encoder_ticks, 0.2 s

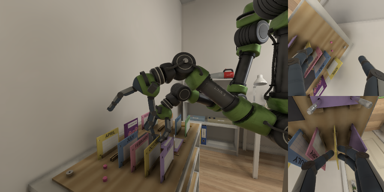R joints -47 12 97 -14 -62 -121, 458 221 107, 0 50 -87, -100 0 0, 8, tips 0 -13 146, 12 12 147, -12 11 147. L joints 13 -8 138 -24 -63 -160, 488 382 243, 42 30 -86, 70 50 51, 117, tips 0 68 146, 12 -66 146, -12 -66 146. Torso joints 644. Base. Camera 242 731 357, 48 -87 -11, -88 -48 -3
1512,2183,3151,1892,1339,675,8,0,-13,146,12,12,147,-12,11,147,2191,1951,3621,1771,1337,223,117,0,68,146,12,-66,146,-12,-66,146,644,0,0,2048

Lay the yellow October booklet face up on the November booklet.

1510,2181,3137,1887,1355,683,0,0,-7,146,12,6,147,-12,5,147,2191,1951,3621,1771,1337,223,117,0,68,146,12,-67,147,-12,-67,146,644,0,0,2048
